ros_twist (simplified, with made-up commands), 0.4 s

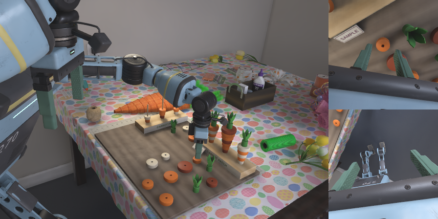R 378 -210 454, 0 0 -100, 0 -100 0, 110. L 659 251 64, 0 0 -100, 3 -100 0, 47. Base. Camera 610 -663 704, -9 88 -46, 99 12 5

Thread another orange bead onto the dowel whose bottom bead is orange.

right_twist: {linear: {x: 0.000, y: 0.000, z: 0.000}, angular: {x: 0.00, y: 0.00, z: 0.00}}
right_gripper: {position: 0.110}
left_twist: {linear: {x: 0.002, y: 0.003, z: -0.071}, angular: {x: 0.00, y: 0.00, z: 0.00}}
left_gripper: {position: 0.047}
cmd_vel: {linear: {x: 0.000, y: 0.000}, angular: {z: 0.000}}
